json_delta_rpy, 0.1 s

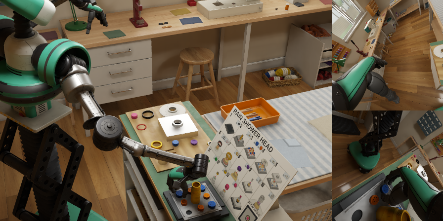R 108 -646 46, 11 -3 -99, 13 99 -1, 33, tips 15 22 125, 24 69 125, 7 71 126, -10 42 58, -22 41 53. L 453 88 404, 0 0 -100, -100 0 0, 96, tips 15 12 123, 21 -106 124, 4 -106 125, -13 -107 122, -28 -104 102. Base. Camera -844 -1313 1189, 66 50 -56, 61 -80 0

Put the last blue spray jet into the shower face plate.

{"right": {"position": {"x": 1.9, "y": 2.4, "z": 8.3}, "rotation": {"roll": 0.0, "pitch": 0.0, "yaw": -1.0}, "grip": 0.37, "index": {"index_x": 0.0, "index_y": 1.7, "index_z": 0.0}, "little": {"little_x": 1.0, "little_y": -1.0, "little_z": 2.0}}}
